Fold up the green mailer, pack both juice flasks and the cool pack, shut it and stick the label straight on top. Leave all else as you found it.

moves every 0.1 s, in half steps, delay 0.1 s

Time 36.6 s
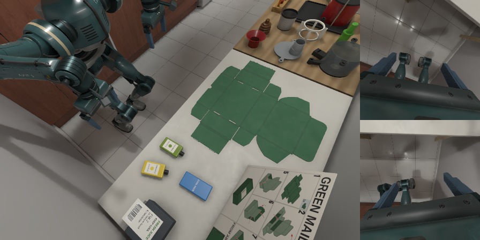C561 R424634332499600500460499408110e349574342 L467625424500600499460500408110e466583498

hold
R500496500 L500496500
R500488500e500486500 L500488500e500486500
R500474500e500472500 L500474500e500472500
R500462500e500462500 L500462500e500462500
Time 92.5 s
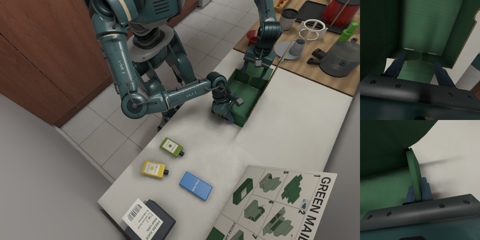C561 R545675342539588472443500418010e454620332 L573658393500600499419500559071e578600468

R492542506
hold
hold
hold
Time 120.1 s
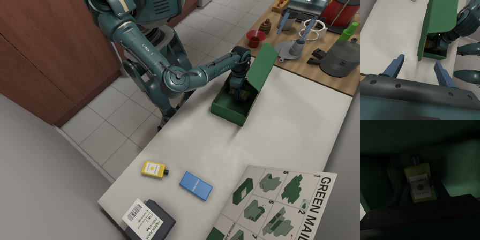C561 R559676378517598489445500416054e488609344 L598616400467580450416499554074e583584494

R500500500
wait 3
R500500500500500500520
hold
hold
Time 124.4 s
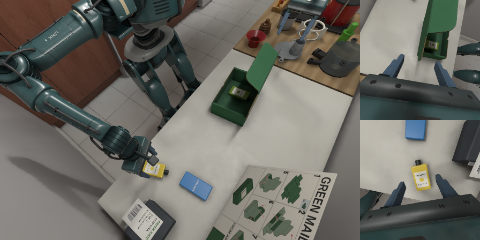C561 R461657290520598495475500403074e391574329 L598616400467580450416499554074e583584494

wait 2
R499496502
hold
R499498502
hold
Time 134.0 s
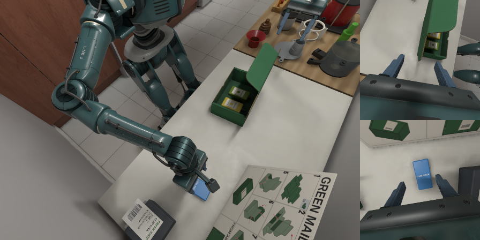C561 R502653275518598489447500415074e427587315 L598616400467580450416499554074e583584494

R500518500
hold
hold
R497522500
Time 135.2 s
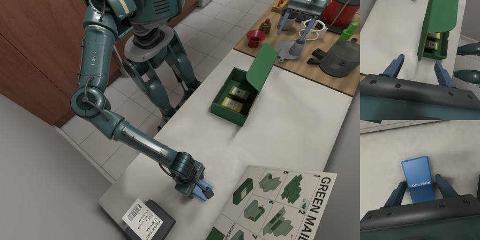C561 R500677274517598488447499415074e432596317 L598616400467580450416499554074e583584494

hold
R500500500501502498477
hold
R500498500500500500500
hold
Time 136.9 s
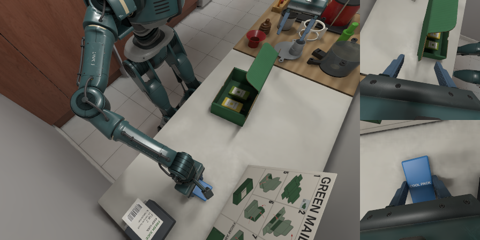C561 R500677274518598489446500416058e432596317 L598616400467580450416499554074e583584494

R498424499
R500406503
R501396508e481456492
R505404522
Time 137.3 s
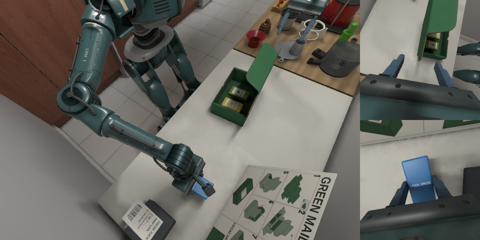C561 R500659274518598488446500416058e427590316 L598616400467580450416499554074e583584494

R512436554
R518470585
R520490598
R521498603502500501500
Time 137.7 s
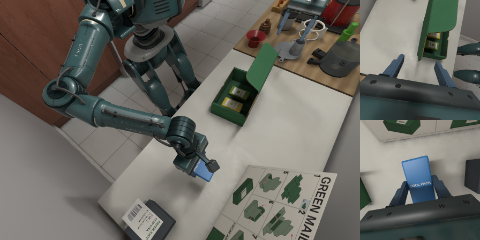C561 R503647285518598488446500416058e423585316 L598616400467580450416499554074e583584494

R523500604
R525500601
R532500602
R540500598e548508496
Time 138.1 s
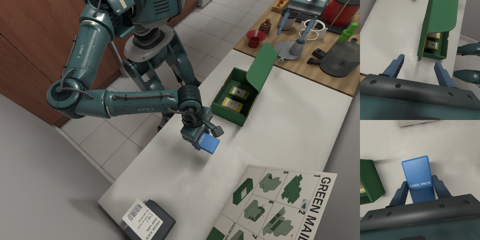C561 R509647311517598488446500416058e424586316 L598616400467580450416499554074e583584494

R548500592
R557500588
R559500588
R561500587
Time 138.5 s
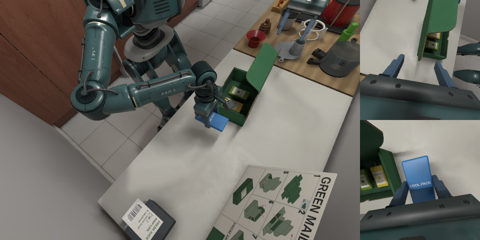C561 R519647328517598489446500416058e437589315 L598616400467580450416499554074e583584494

R562498585e591512516
R562498582e593508523
R564500582
R569502580
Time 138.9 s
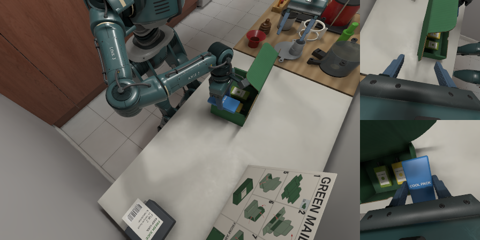C561 R534647350517598489446500416058e457592319 L598616400467580450416499554074e583584494

R568506577
R565512575
R555540559
R539570538e539528538
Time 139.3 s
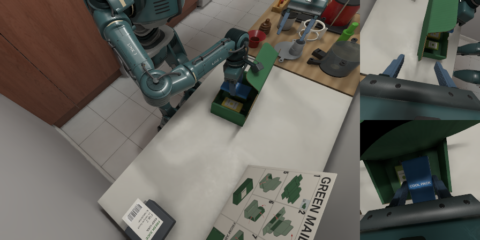C561 R549650366517598489446500416058e477596328 L598616400467580450416499554074e583584494

R518584515
R506582502
R501564498
R500542500
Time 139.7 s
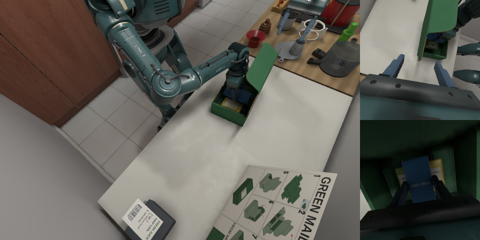C561 R553667370517598489446500416058e482603335 L598616400467580450416499554074e583584494

R498520499
R498506499
hold
R500500500500502500500
hold
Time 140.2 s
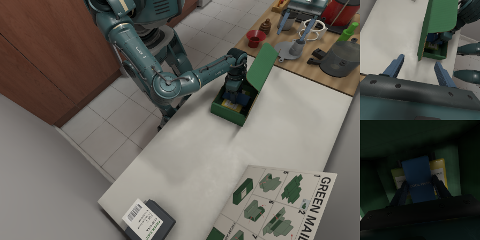C561 R553671370517598489446500416058e481606336 L598616400467580450416499554074e583584494

R500498500
hold
hold
R500500500500500500516
hold
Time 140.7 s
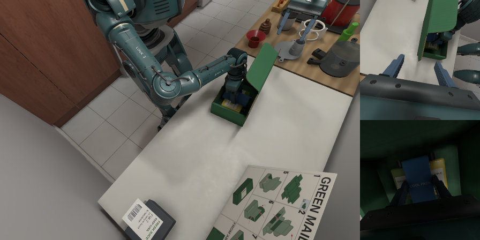C561 R553671369517598489445500416058e481606336 L598616400467580450416499554074e583584494

hold
hold
hold
hold
R499488502
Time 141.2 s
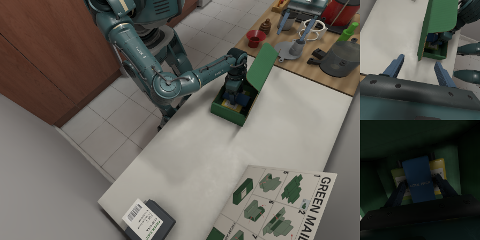C561 R553671369517598489445500416074e481606336 L598616400467580450416499554074e583584494

R495468503
R491444505
R486420507e501462483
R480414499498492499500e490458474
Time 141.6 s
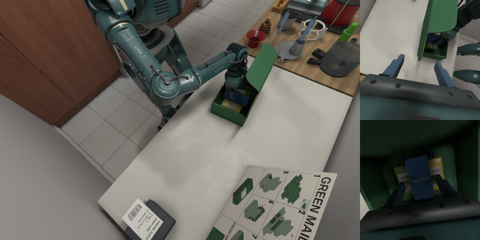C561 R552666370517598489445500416074e481604335 L598616400467580450416499554074e583584494

R470424483501482496500e468460460
R463440469504474493500
R464460462502468491500
R464470459502466491500
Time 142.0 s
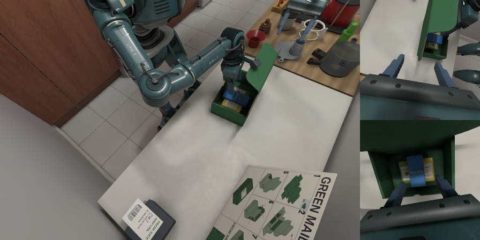C561 R546647367522597492456503410074e474595326 L598616400467580450416499554074e583584494

R465472458503466490500
R466474459503466490500
R465474461503464490500
R464474459503464490500
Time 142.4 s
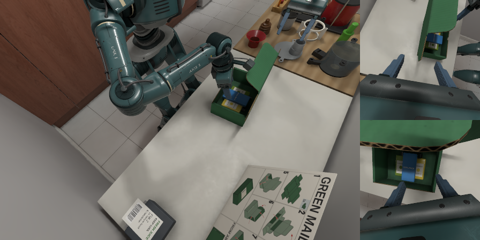C561 R538641358531595501481507402074e458592318 L598616400467580450416499554074e583584494

R464472459502466488500
R464474459500466490500
R464474459502466491500
R469474459503466490500
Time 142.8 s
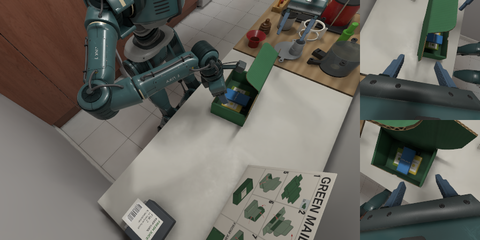C561 R530635349537592512509509401074e440588315 L598616400467580450416499554074e583584494

R475472458503466490500
R486474460502466491500
R502476460500466490500
R519476458502464488500
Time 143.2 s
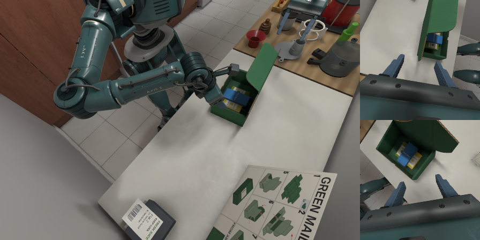C561 R524629341540589523531510406074e429585315 L597616400467580450416499554074e583584494

R533478460503464490500e531496497
R540480461502466491500
R543478460500466490500
R543480463502466488500
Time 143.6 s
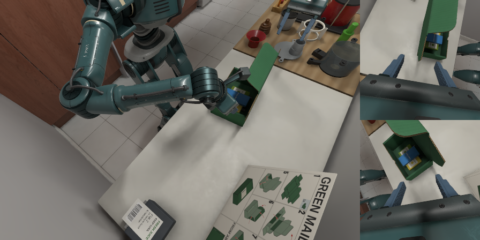C561 R530624331538585537559508419074e435585314 L598616400467580450416499554074e583584494

R543480460502464488500
R542480462500466490500
R537482465500472490500
R525486476501480493500
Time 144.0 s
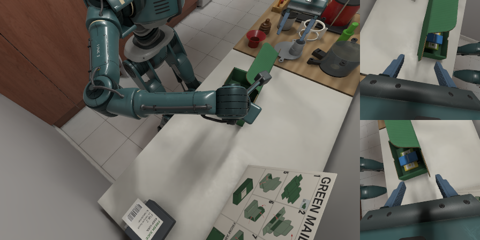C561 R540619323534581548578504438074e450585315 L598616400467580450416499554074e583584494

R510494491
R503500497
hold
hold
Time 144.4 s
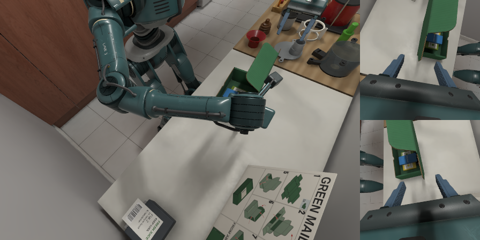C561 R543618320532580551584502445074e456584317 L598616400467580450416499554074e583584494

hold
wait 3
R509516510497498495460 L489518494498498496460
R522534524495498491460 L479534488494496492460
R526546532497498495460 L474546478495498493460
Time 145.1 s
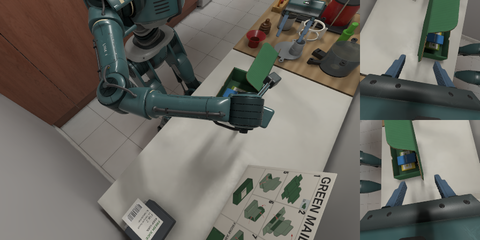C561 R544620321534580550584499446064e456585317 L596619399469580448415501553064e583584495

R524552533498500499464e513518506 L479550469498500499465
R523552529 L481550466
R518540525 L485540474
R510522516 L490522487
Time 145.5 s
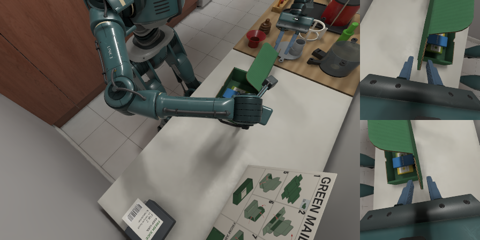C561 R550631328535580549584497446028e458590318 L591629393470579447415503553028e582589493

L498506496
hold
R500500500
R500500500500500500476 L500500500500500500476
hold
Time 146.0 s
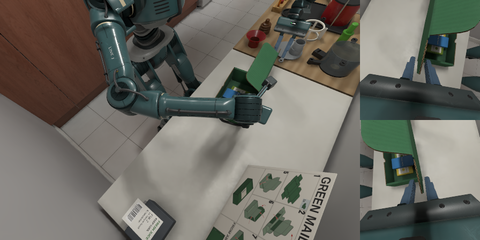C561 R550633329535580549584497446024e459591319 L591631392470579447415503552025e582591492

hold
hold
hold
hold
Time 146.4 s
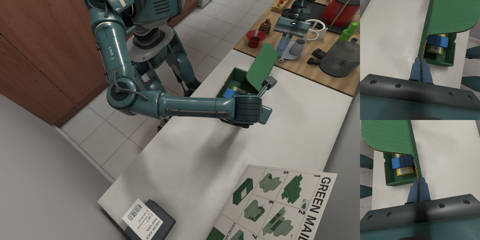C561 R550633329535580549584497446003e459591319 L591631392470579447415503552003e582591492

hold
hold
R497500503501512498500 L496500502500486500500
R493500505501526498500 L493500505500472500500
R491500508501534498500 L491500505500466500500
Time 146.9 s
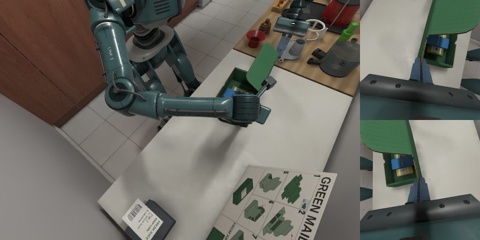C561 R550633329536580548582497443002e457591318 L591631392472579446413503549002e582591493

R491502508501536498500 L489500504500464500500
R492502509501534498500 L489500504500464500500e497488526
R492502509503536500500 L489500504500464500500e498486522
R494502511503536500500 L490500502502464501500
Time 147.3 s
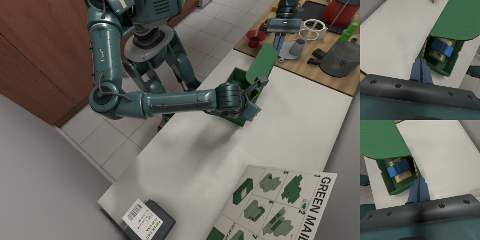C561 R548633331550579535562497421002e448592317 L588631393490579439402504521002e581589500

R494502511502536501500 L489500501502464501500
R494502511502536501500 L489502501502464501500
R495502509500536500500e480490496 L488502498502464501500
R497502510500536500500e490490497 L488502498502462501500
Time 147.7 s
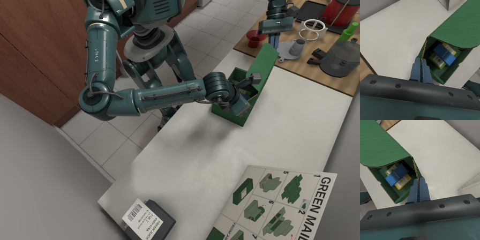C561 R547633333558579521538497407002e441591316 L585631393506578438400503494002e580588502

R497502510502536501500 L488502498502462501500
R498502512502536501500 L490500497500464503500
R498502512503536500500 L488500495499464502500
R498502512501538498500 L488500495500464500500
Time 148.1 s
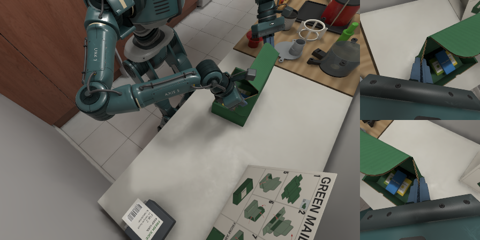C561 R546633336562578505511498401002e440590315 L583631393522578442406502467002e581590500

R498502512501538498500 L488500495500464500500
R500504513501536498500 L488502495498464499500
R498504512499536494500 L487504497497464497500e502512460
R494506513498534490500 L484504497492466494500
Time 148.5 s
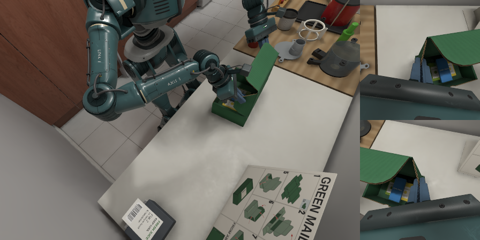C561 R546633339563577488483498401002e443593316 L580632392539577449419502442002e581594492

R493508515497532487500 L483506499491468490500
R492510516494532485500 L480508502489470488500
R490512515494532482500 L480508502487470487500
R490514515494530479500e513536516 L480510502484472484500
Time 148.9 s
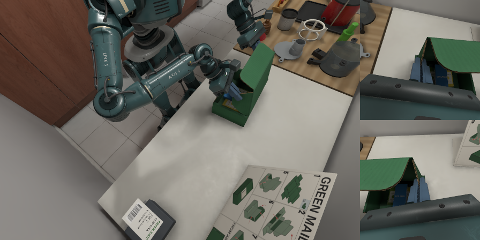C561 R545634342565570472463497407003e446599318 L577633392554570454433503426002e580599484

R489516514494526476500e509538518 L479514503483474483500
R486518514492522475500e502542520 L478516505480480481500
R483520514489518473500e493544521 L478518508479484478500
R483524512486512470500 L478520511480490473500
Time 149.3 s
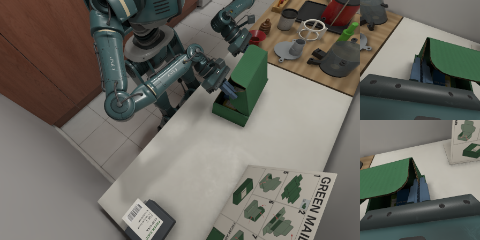C561 R542637346570556455445500416003e447608322 L572636392571556457449499414003e576608477

R481526510485504472500 L480524512482496472500
R481528507482500472500 L483526512481500469500e484526497
R482530506480500471500 L485526511483502468500
R483530504480500471500 L485528511484502469500e476536504
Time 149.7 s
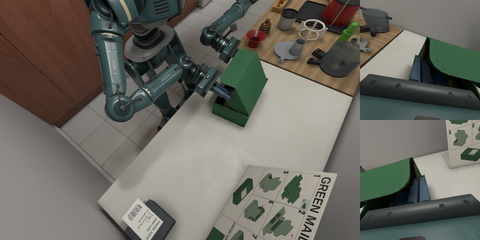C561 R538643349579529446443503418002e442616327 L567642395583529452451497413002e572615476

R485532506479500472500 L488528511483500470500e468544510
R488532505480500473500 L490528509482500472500e464546512
R489528504484502476500 L492526506485498474500e465542510
R493518502492502485500 L495516503492498485500e478526505
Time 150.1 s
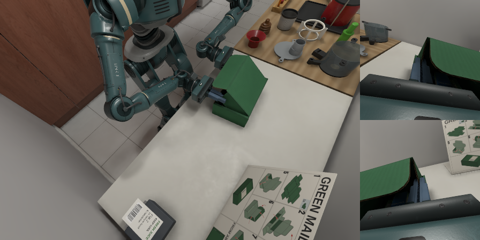C561 R535649351583503445445503417002e439623331 L564648397586503449449497414002e566623477

hold
R500502497
hold
L502500501498500499540
L502500501498500499540
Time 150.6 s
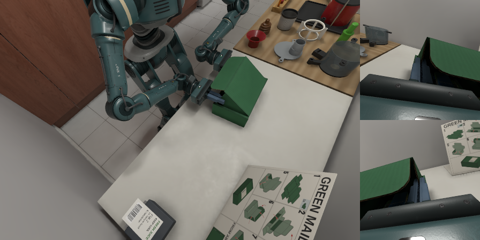C561 R534651351583498444444503417002e439625333 L564649397586499449449498414002e564626478

L500498500500498500540
L498500499500498500540
L500500500499500502540
L500500500500500500540
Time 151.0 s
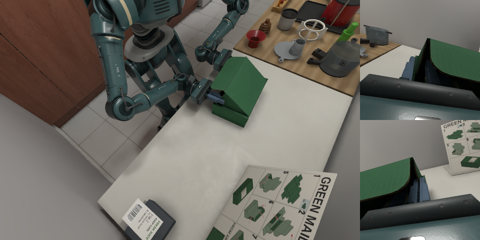C561 R534651351583498444444503417002e439625333 L564649397586498450450497414031e563626478

L500500500500500500540
L500502500500500500538
hold
hold
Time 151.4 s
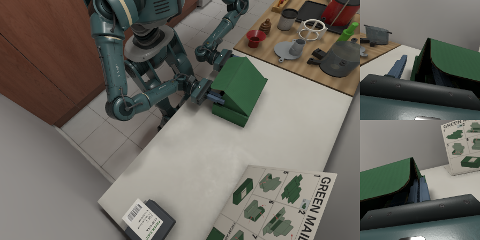C561 R534651351583498444444503417002e439625333 L564649397586498450450497414062e563627478

hold
hold
L498500499
L493500502
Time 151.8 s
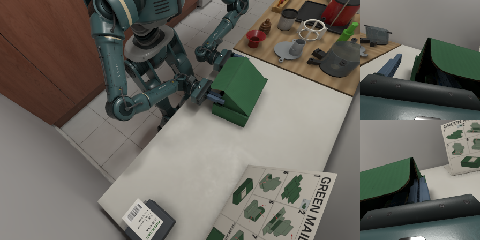C561 R534651351583498444444503417002e439625333 L564649398586498450450497414087e563627478

L485500508500498500500e487514510
L470500517e476524519
L461498525e471528525
L461498528e472526531
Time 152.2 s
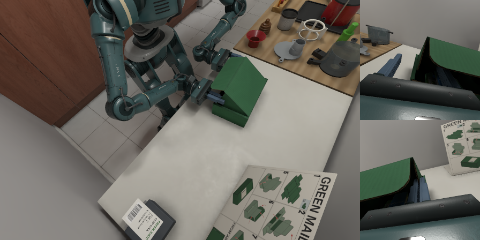C561 R534651351583498444444503417002e439625333 L561649399587498451450497413087e561629480

L470498530502500501500e474522538
L491494542505500509500e483508561
L515490554510500519500e496492583
L536490556518502525500e516468584
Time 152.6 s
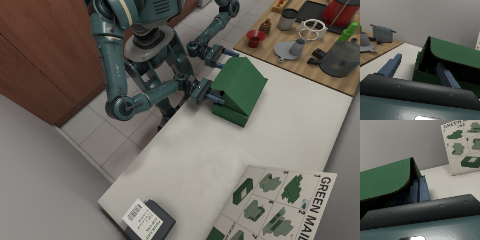C561 R534651351583498444444503417002e439625333 L554649407587502450450497413087e555634490

L547490547521504528500e534448572
L549488535521504528500e538440558
L546490523518504528500e535440542
L543492502517506530500
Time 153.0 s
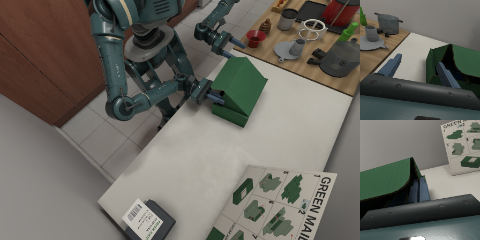C561 R534651351583498444444503417002e439625333 L563646418583527450449500414087e561624506

L537494484517508530500
L535496477519508531500
L535496474519508531500
L535496474517508532500
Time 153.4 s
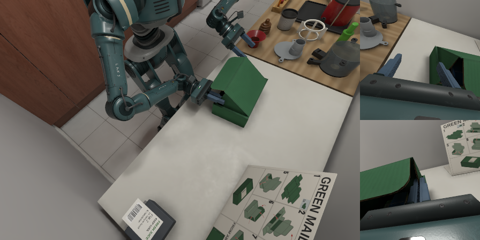C561 R534651351583498444444503417002e439625333 L572644416571551451444499417087e568613509

L533494476517508532500
L533496476516510531500
L531496472516510531500
L528498469514512533500e523470475
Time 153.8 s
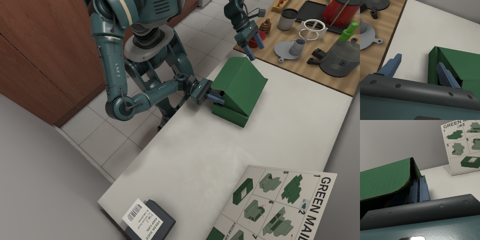C561 R534651351583498444444503417002e439625333 L580643410553571455439495421087e573606506

L521500465512516533500e520474473
L513502459507518529500
L504504454501522527500
L496508452498526524500
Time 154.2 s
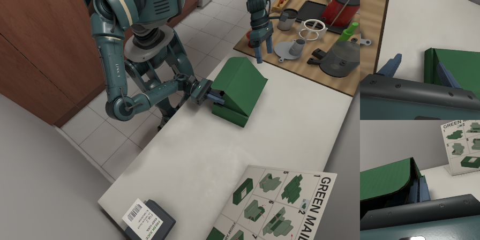C561 R534651351583498444444503417002e439625333 L585643402530585457433486427087e577601500

L492510450496528523500
L491512448494528523500
L491510448492526522500
L490510450492526522500
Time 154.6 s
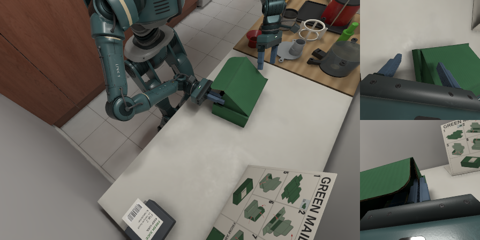C561 R534651351583498444444503417002e439625333 L584645391504587451423471443087e578602492

L489510447493528521500
L489510447493528521500
L488512449493528521500
L483520452495524519500
